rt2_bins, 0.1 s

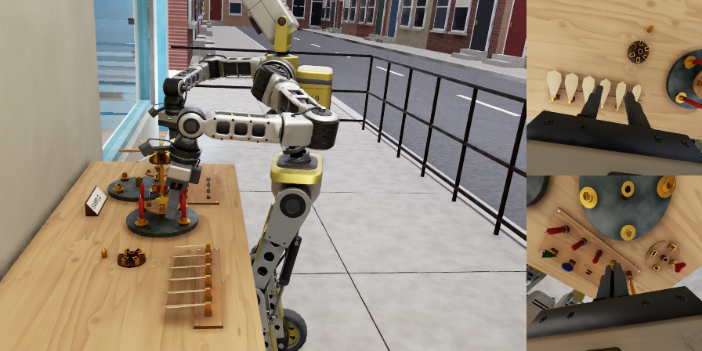R 398 -7 144, -1 0 -100, 90 -43 -1, 3. L 223 581 172, 21 4 -98, 18 -98 -1, 40. Base. Camera -89 1555 610, 10 -94 -33, -99 -13 5

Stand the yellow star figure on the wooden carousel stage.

0 142 114 127 128 127 109 255 128 128 128 128 128 128 162 128 128 128
